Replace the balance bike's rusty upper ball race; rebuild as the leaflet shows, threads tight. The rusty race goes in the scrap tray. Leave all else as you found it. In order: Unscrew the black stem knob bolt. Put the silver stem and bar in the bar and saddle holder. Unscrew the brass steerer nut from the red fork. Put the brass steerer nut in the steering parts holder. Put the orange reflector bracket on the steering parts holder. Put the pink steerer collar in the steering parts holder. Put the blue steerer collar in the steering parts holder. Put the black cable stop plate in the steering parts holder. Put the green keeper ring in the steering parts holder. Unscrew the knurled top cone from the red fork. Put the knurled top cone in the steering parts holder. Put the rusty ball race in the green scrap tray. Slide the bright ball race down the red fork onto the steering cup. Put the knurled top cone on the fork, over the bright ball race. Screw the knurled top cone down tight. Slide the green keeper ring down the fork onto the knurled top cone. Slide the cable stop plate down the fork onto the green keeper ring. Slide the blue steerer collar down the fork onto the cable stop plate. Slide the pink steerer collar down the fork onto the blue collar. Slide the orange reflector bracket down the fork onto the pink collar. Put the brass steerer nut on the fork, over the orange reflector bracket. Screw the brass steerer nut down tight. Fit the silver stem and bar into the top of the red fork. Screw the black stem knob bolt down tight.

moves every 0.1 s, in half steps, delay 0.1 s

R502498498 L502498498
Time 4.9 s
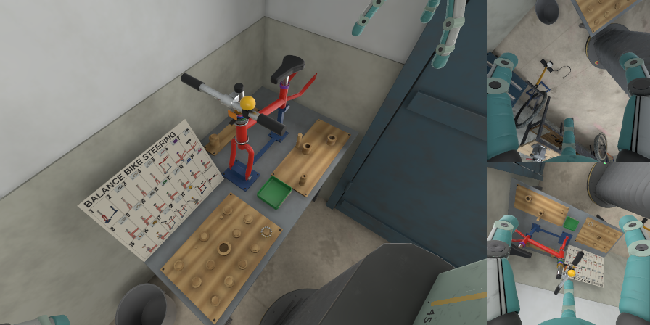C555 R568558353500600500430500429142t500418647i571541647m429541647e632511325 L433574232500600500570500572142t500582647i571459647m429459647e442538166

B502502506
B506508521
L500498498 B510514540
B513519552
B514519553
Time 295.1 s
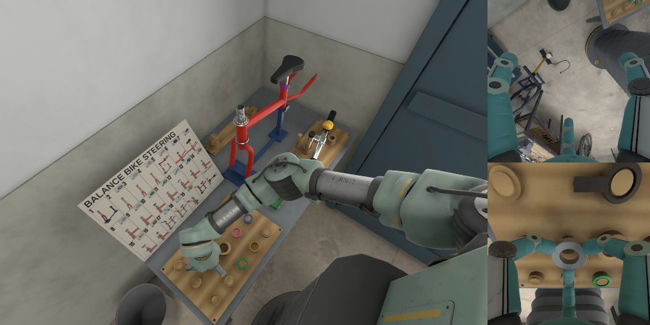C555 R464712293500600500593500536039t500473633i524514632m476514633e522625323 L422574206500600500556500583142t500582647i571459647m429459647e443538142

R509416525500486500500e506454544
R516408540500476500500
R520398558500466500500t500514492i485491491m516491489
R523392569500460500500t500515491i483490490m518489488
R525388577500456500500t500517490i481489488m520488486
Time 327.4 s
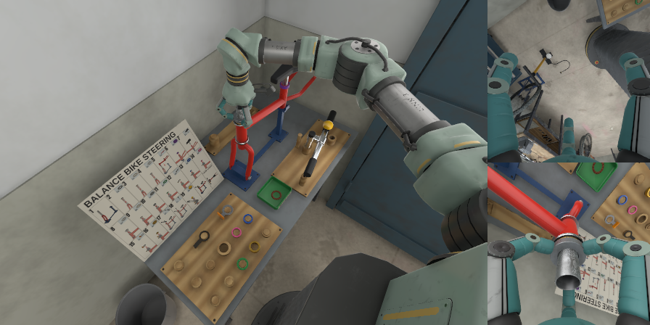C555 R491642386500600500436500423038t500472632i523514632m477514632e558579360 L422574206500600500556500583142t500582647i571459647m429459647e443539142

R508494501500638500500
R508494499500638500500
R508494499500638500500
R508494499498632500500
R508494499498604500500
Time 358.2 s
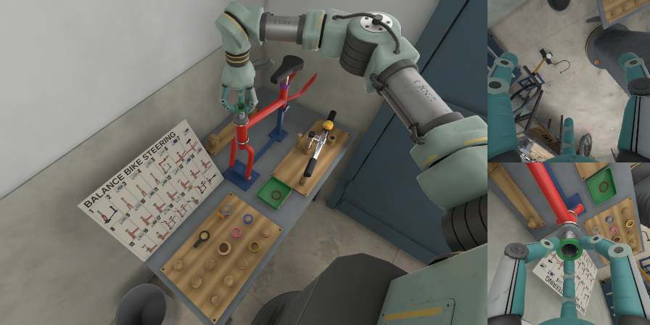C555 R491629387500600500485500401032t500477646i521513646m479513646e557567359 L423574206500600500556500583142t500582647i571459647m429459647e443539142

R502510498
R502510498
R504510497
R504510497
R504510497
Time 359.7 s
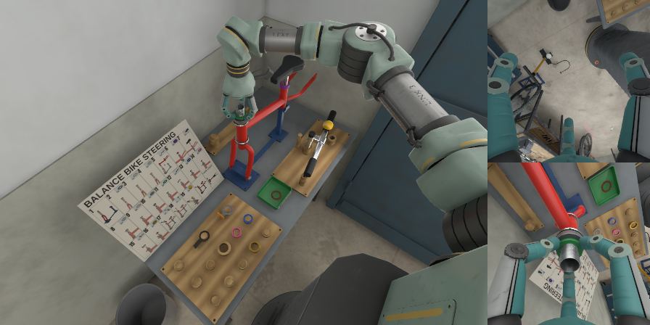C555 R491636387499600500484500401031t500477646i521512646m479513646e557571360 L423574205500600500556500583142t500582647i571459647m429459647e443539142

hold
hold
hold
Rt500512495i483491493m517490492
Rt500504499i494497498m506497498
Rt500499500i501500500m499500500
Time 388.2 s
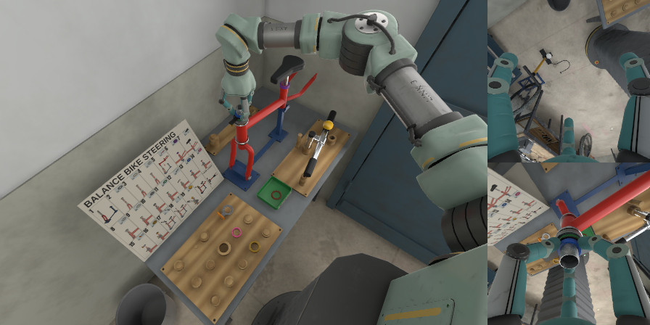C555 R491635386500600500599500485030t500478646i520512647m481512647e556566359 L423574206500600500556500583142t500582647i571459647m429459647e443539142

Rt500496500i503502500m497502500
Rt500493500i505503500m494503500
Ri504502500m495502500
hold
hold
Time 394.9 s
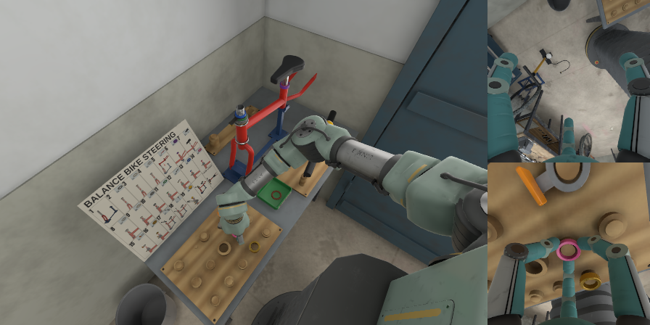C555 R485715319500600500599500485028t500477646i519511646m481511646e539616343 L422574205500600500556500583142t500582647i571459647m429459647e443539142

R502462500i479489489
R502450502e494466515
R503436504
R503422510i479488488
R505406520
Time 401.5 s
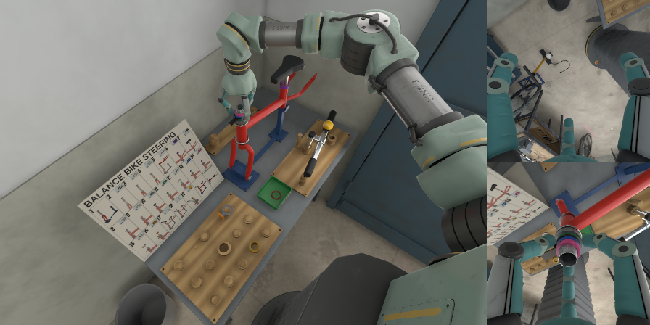C555 R492634386500600500599500485044t500470647i526515646m474515646e557566359 L423574206500600500556500583142t500582647i571459647m429459647e443539142

R502460498
R502440498
R501430494t500497499i502502500m497502500
R498428486
R491440467t500497500
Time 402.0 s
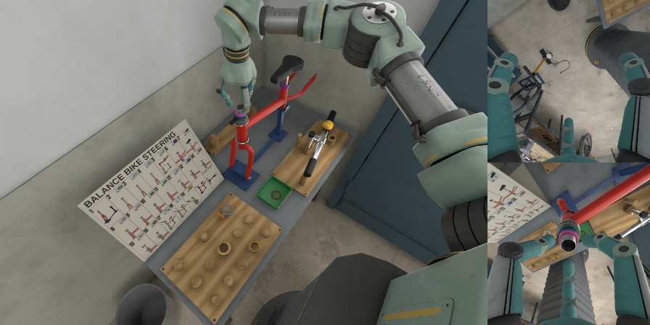C555 R492624386500600500599500485046t500469646i527516646m473516646e557561358 L423574206500600500556500583142t500582647i571459647m429459647e443539142

R484464442
R475490417i501500500
R468514395
R464534386
R464554384
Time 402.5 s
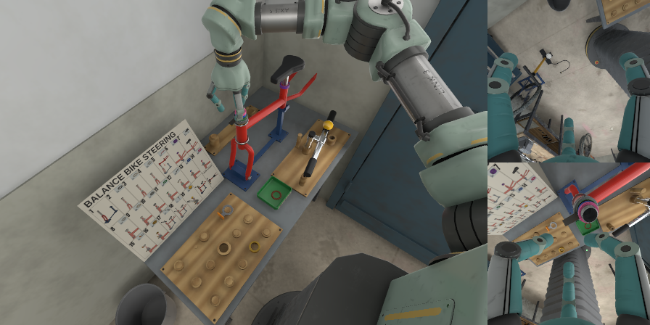C555 R487620371500600500599500485050t500467647i529516646m471517646e557557358 L423574206500600500556500583142t500582647i571459647m429459647e443539142

R467574393
R474594409
R478608426
R485620446
R491626461e467568492
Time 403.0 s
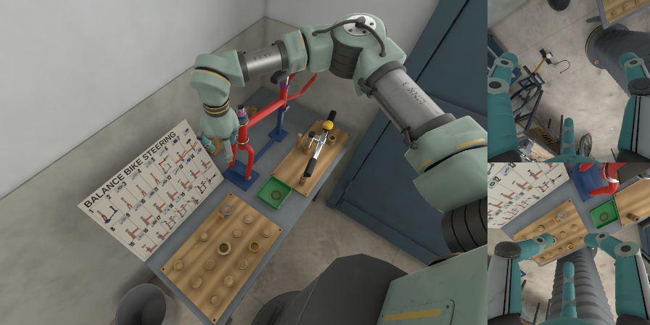C555 R480639351500600500599500485050t500467647i529516646m471517646e550566357 L422574206500600500556500583142t500582647i571459647m429459647e443539142

R494632473e468576490
R497632478
R498634482
R498632484
R498632484
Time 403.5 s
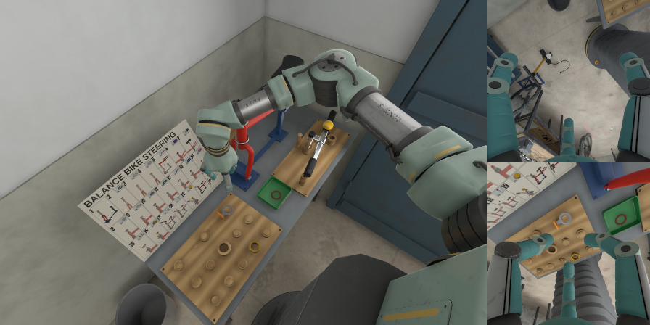C555 R478668345501600500599499485050t500467647i529516646m471517646e544582355 L422574206500600500556500583142t500582647i571459647m429459647e443539142

R498634482
R498632482
R498622486
R500604488
R501582492
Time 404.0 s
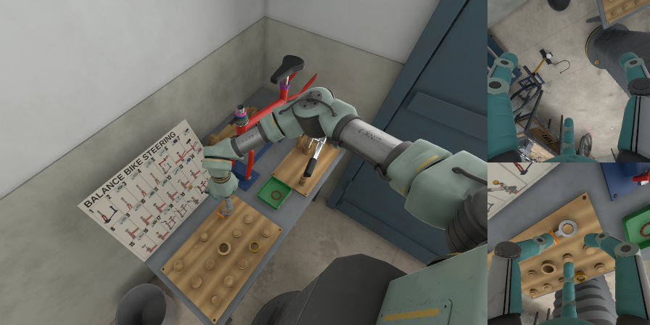C555 R477696342501600499599499485050t500467647i529516646m471517646e539601349 L422574206500600500556500583142t500582647i571459647m429459647e443539142

R501560496
R502538498
R502518500
hold
hold
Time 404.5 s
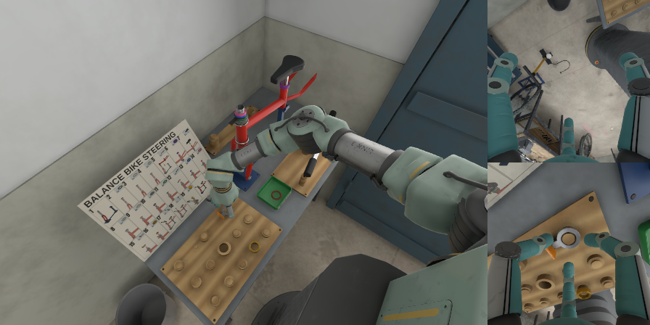C555 R476708341500600500599500485050t500467647i529516646m471517646e536610345 L422574206500600500556500583142t500582647i571459647m429459647e443539142

hold
R504510499
R504522499
R504532499
R502534500
R502528502
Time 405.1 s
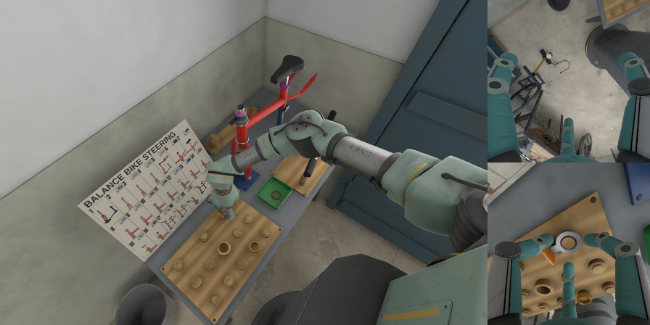C555 R477711341500600500599500485050t500467647i529516646m471517646e536612343 L422574206500600500556500583142t500582647i571459647m429459647e443539142

R502522500
hold
hold
hold
Rt500504500i497498500m503498500
Rt500512500i490494500m510494500
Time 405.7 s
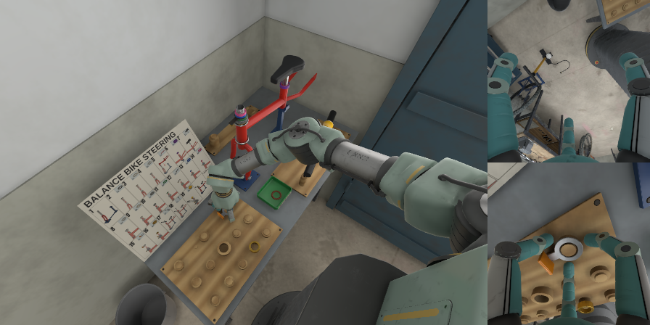C555 R476716341500600500599500485050t500467647i529516646m471517646e535616341 L422574206500600500556500583142t500582647i571459647m429459647e443539142

hold
Rt500502500i498499500m502499500
Rt500505497i493496497m507496497
Rt500511495i486492493m514492493
Rt500515493i482490491m517490491
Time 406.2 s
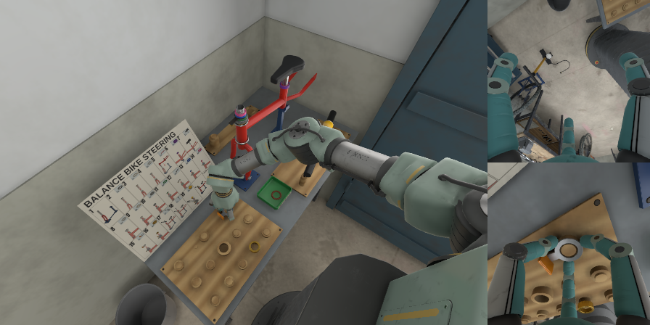C555 R476715341500600500599500485037t500474647i523513647m476514647e535616341 L422574205500600500556500583142t500582647i571459647m429459647e443539142

Rt500513494
Ri484492493
Rt500512495i484493493
hold
hold
R504490499t500515494i481491491m519489491
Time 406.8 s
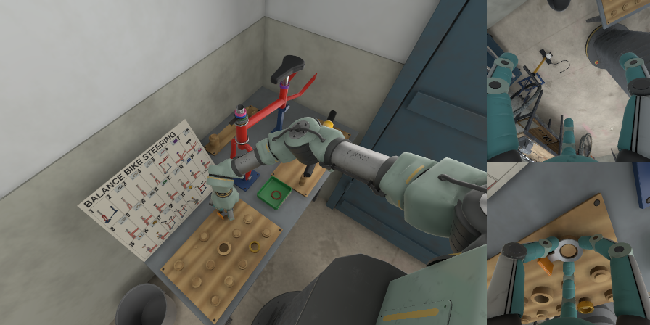C555 R476716341500600500599500485034t500476646i522511646m477513646e535616341 L422574206500600500556500583142t500582647i571459647m429459647e443539142

R504478499m520488490
R504464499i480491490
R502450500
R502438500
R502424502
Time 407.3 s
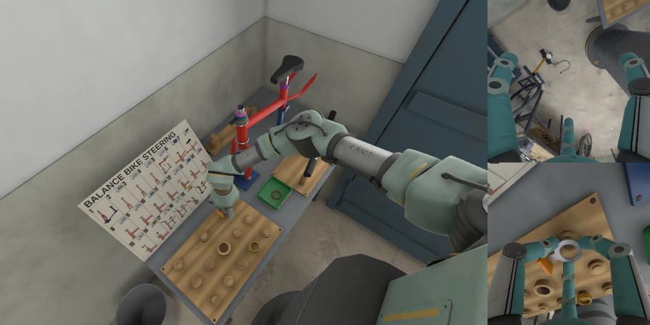C555 R477710341500600500599500485033t500476646i521511645m477513646e536612343 L422574205500600500556500583142t500582647i571459647m429459647e443539142

R505408505500496500500
R505394507500494500500
R506380511500492500500
R508370513500490498500
R508366515500490498500
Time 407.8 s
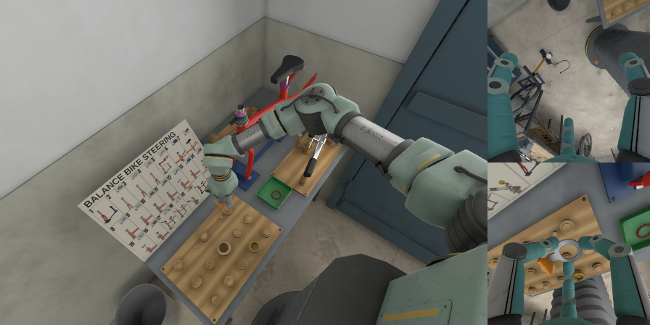C555 R477689343500600500599500489033t500476646i521512645m477513646e540599350 L422574206500600500556500583142t500582647i571459647m429459647e443539142

R508366515500488498500
R506366515500488500500
R506366515498488500500
R508366515498490500500
R508366517500490500500
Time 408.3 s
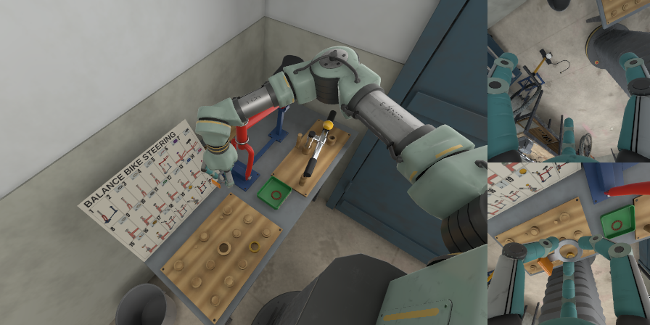C555 R478660346500600500600500497033t500476646i521512645m477513646e545581356 L422574206500600500556500583142t500582647i571459647m429459647e443539142

R511366521500488500500
R512368529500488500500
R516374542500488498500
R520382556500488498500
R526400575500486498500
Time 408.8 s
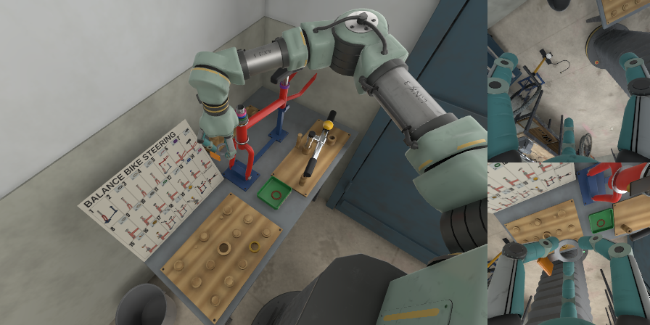C555 R480632353500600500600500506033t500476646i521512645m477513646e550564357 L422574206500600500556500583142t500582647i571459647m429459647e443539142

R534420590500486500500i481492491m520487490
R538446606500488500500
R542466615500488500500
R542486613500490500500
R538496600502490500500t500513495i484493493m518489491
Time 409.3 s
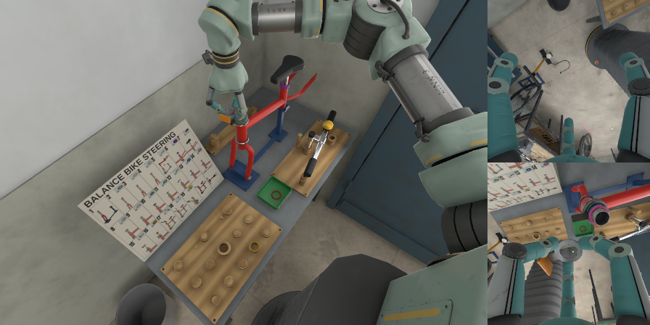C555 R487618374500600499599500515034t500476646i521512645m477512646e556556357 L423574206500600500556500583142t500582647i571459647m429459647e443539142

R528514571t500510496i488495495m515491493
R518530542502496500500
R509538519
R505536505
R502522500
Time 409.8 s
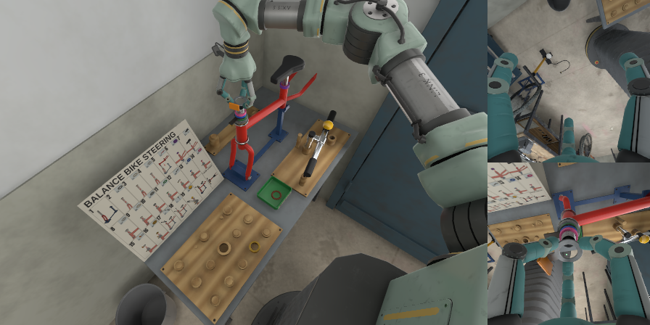C555 R491623387500600500598500519034t500476646i521512645m476512646e556559358 L423574206500600500556500583142t500582647i571459647m429459647e443539142

hold
hold
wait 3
R501498496
Rt499510496i488494495m516492493
hold
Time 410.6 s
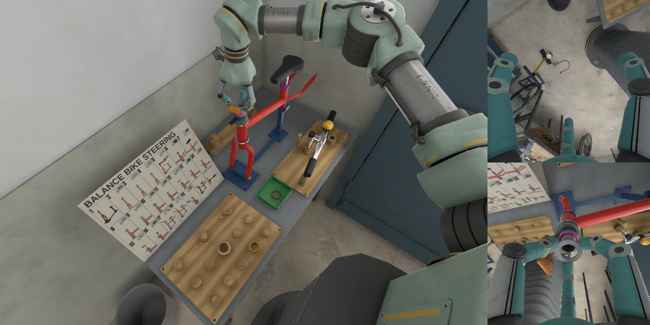C555 R491625387500600500598500519034t500476646i521512645m476512646e556560358 L423574206500600500556500583142t500582647i571459647m429459647e443539142

hold
R504498497500498500500
R504502497500494500500
R504506497500488500500
R502510498500486500500
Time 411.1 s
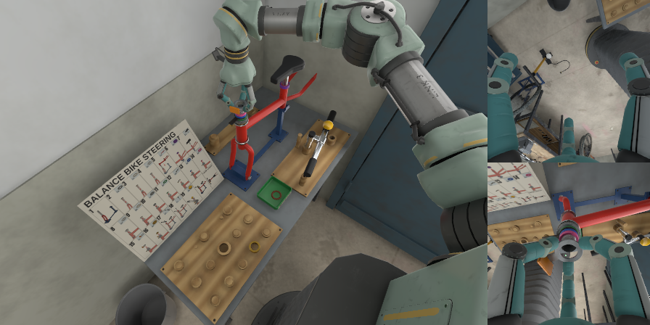C555 R491626386500600500598500521034t500476646i521512646m477513646e556560358 L423574206500600500556500583142t500582647i571459647m429459647e443539142

R502510498
R502510498
R502510498500498502500
R504510497
R504512499
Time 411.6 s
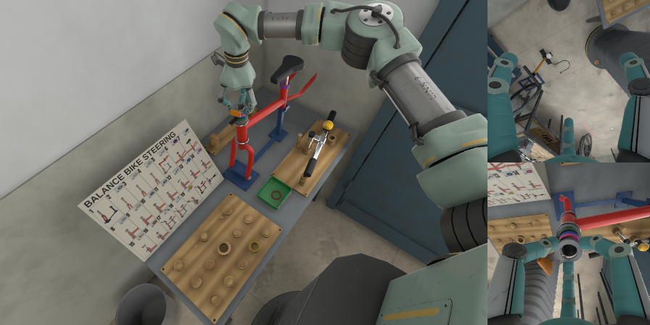C555 R491628386500600500596500526034t500476646i521512646m477513646e556562358 L422574206500600500556500583142t500582647i571459647m429459647e443539142

R504512497t499511496i487494495m517490492
R504512497t499513495i484493493m519489490
R504510497t499514494i482492491m521488489
R504510497t499515494i481491491
R504508497t499514494
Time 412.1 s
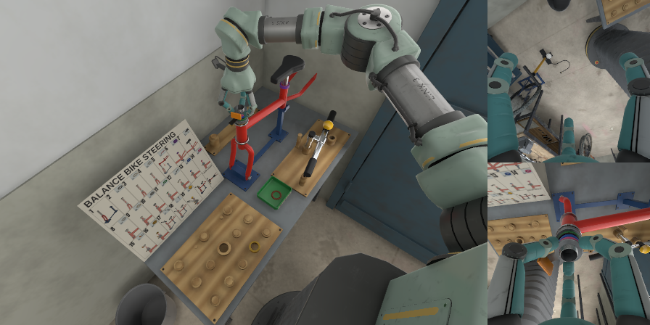C555 R491632386500600500596500527034t500476646i521512645m477513645e557563359 L422574206500600500556500583142t500582647i571459647m429459647e443539142

Rt499514494
Rt499515494m521487489
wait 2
Rt500508497i490496496m511493495
Rt500499500i499500500m501500500
Rt500498500i501501500m499501500
Rt500497500i502501500m498501500
Rt500497500i503502500m497502500
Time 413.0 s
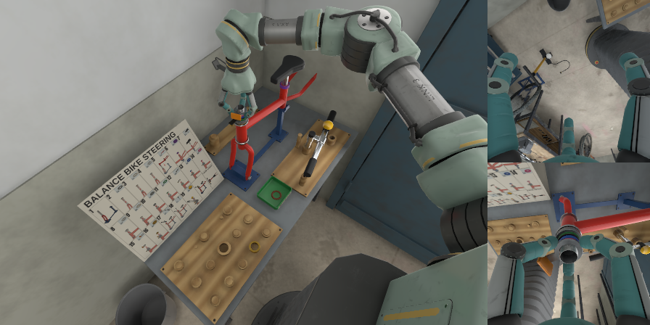C555 R491632386500600500596500527037t500474646i523512646m476513646e557564359 L423574206500600500556500583142t500582647i571459647m429459647e443539142

Rt500495500i504503500m496503500
Rt500495500i504503500
Ri503502501m498501501
hold
Rm499500501
R502490498
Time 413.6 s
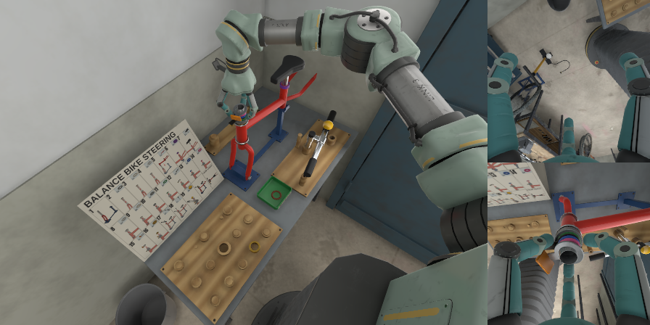C555 R491633386500600500596500527049t500467646i528516647m472516647e557564359 L423574206500600500556500583142t500582647i571459647m429459647e443539142

R502478498i500501500
R502458498
R502438498
R503428492t500501500i497498499m503499499
R505432479t500506499i490494497m510494497
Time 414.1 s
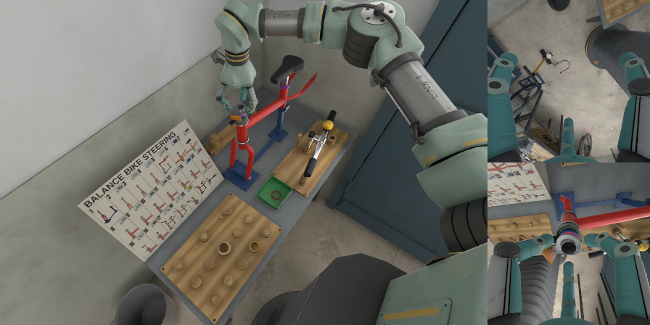C555 R491627386500600500596500527049t500467646i528517647m472516647e557561358 L423574206500600500556500583142t500582647i571459647m429459647e443539142

R508450457t500501500i497498499m504498499
R511474430500498498500t500508498i490494497m511494497
R515498403t500499501i504502502m496502502
R517518383500496500500
R517534375
